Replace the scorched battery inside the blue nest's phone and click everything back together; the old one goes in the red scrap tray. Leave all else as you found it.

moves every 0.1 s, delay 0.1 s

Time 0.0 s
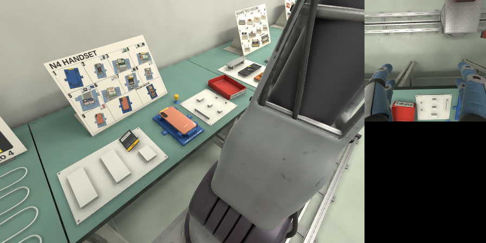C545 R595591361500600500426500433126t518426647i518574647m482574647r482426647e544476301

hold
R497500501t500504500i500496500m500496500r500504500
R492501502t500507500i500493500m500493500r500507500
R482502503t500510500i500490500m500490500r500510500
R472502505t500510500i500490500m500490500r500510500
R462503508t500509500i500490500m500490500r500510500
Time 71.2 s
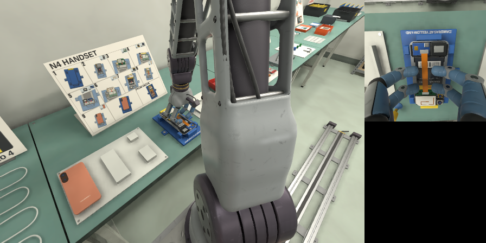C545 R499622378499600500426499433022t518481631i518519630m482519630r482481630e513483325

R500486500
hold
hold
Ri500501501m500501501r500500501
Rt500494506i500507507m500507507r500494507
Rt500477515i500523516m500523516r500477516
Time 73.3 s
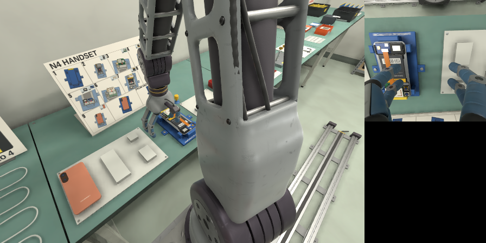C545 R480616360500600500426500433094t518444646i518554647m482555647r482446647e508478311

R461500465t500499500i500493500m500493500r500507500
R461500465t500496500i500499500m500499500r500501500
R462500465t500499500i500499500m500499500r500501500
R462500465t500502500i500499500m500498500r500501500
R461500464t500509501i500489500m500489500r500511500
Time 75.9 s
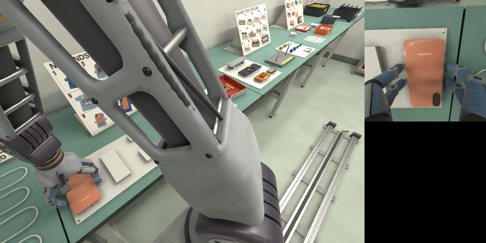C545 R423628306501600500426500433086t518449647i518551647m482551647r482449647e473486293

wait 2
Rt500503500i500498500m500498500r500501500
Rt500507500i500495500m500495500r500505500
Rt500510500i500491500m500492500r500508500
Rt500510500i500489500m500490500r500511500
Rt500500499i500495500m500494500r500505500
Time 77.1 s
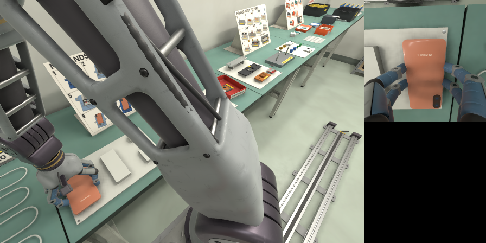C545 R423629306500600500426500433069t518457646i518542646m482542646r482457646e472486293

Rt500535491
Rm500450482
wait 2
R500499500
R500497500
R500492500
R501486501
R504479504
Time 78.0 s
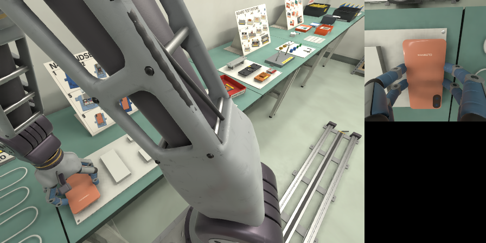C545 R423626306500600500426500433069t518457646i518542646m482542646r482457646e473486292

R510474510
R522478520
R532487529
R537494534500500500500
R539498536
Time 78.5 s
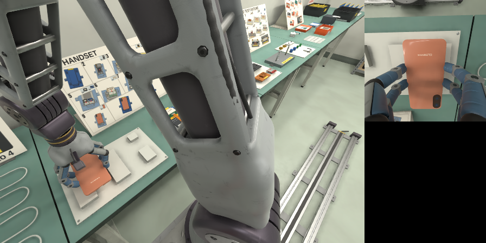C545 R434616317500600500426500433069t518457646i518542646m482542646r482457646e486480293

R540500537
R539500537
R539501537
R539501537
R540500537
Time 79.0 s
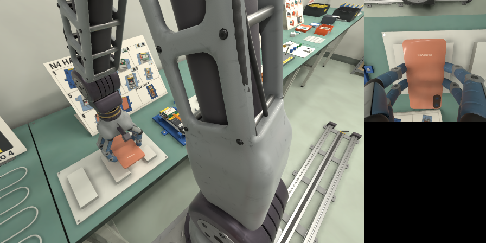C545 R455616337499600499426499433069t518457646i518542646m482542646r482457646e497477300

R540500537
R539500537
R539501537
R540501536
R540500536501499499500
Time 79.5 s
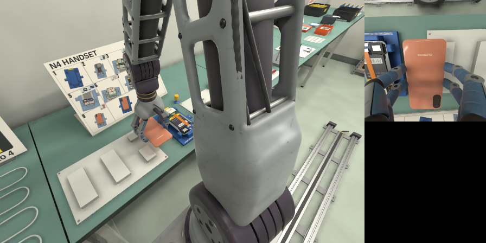C545 R474616355499600499426499433069t518457646i518542646m482542646r482457646e506477308

R538500537
R536502535
R530507529
R523511522
R513512513
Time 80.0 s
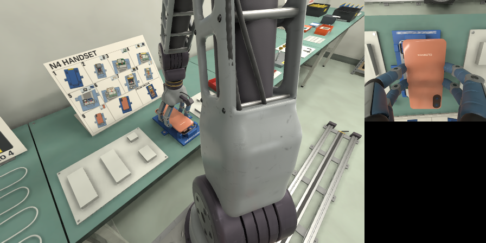C545 R495618374499600500426499432069t518457646i518542646m482542646r482457646e512480318

R505511505
hold
R500502500
hold
hold
R500502500
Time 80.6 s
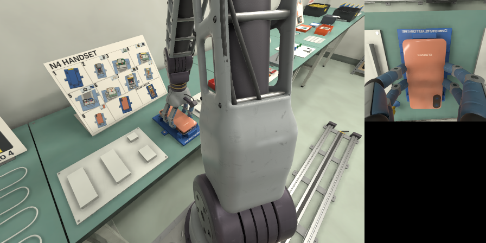C545 R497622376500600500426500432069t518457646i518542646m482542646r482457646e512482323

R499504500499500500500
R499504500
R500504500
R500504500
R500504500
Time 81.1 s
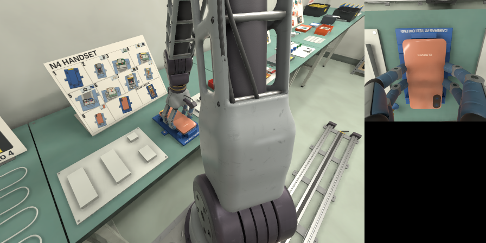C545 R497624376500600500426500432069t518457646i518542646m482542646r482457646e512483325

R500504500
R500505500
R500506500
R500508500
R500509500
R500509500
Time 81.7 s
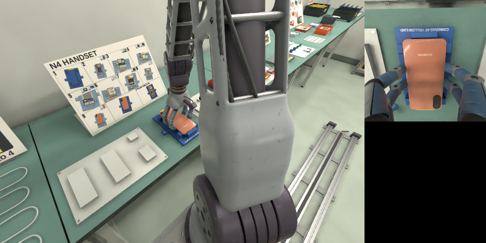C544 R495617377500600500427500432069t518458646i518542646m482542646r482457646e510476326

R500509499
hold
R500506500
R500503500
R500500499
R500499499
R500499500
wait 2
Rt500518497i500472495m500472495r500528495
Rt500501500i500500501m500500501r500500501
R499500500t500499500i500501500m500501500
Rr500499500
Rt500500499
R500500500t500499500i500501500m500501500
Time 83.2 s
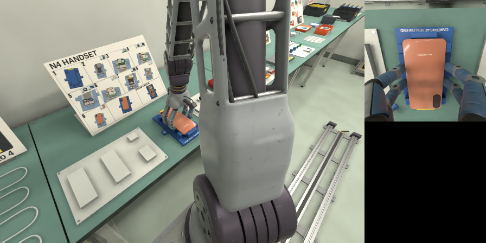C545 R497624377500600500426500432074t518455646i518545646m482544646r482454647e512483326

R500496500t500496500i500504500m500504500r500497500
R500491500t500492501i500509500m500509500r500492500
R500484500t500491501i500510500m500511500r500488500
R500478500t500490501i500511500m500511500r500489500
R500471500t500490500i500510500m500511500r500490500
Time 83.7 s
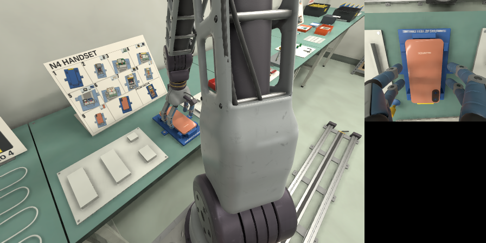C545 R497619376500600500426499432091t518446647i518554647m482554647r482445647e513482322

R500467500i500508500
R500469499
R500475500
R500482500
R500489500
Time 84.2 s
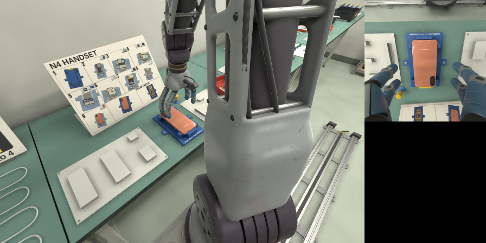C545 R497604376499600500427499432109t518437647i518563647m482562647r482438647e516477311

R500495500
hold
hold
hold
hold
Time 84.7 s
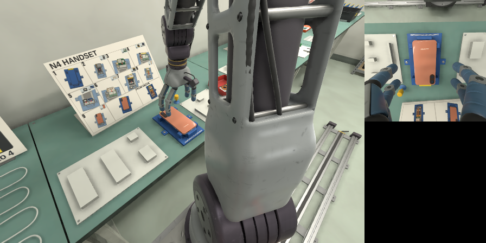C545 R497602376500600500427499432109t518437647i518563647m482563647r482438647e516476309

hold
hold
hold
hold
hold
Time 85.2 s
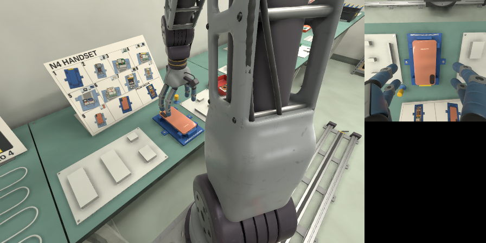C545 R497602376500600500427499432109t518437647i518563647m482563647r482438647e516476309

done
